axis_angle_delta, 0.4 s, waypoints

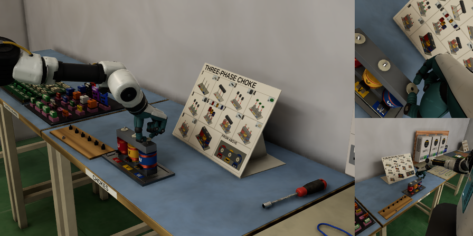R 365 -694 110, 0 1 -100, 99 -10 0, 8, tips 17 31 106, 18 62 108, 6 45 62, -10 43 56, -22 42 50. Base. Camera -654 -1461 663, 78 51 -35, 54 -84 -1

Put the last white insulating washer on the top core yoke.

position: 0.0 0.0 -0.4; rotation: 0.22 0.96 0.16 0.1; gripper: 0.0; thumb: -0.2 0.2 -0.2; index: 0.1 -0.7 -0.3; middle: 0.0 0.0 0.0; ring: 0.0 0.0 0.0; little: 0.0 0.0 0.0
base: 0.0 0.0 0.0
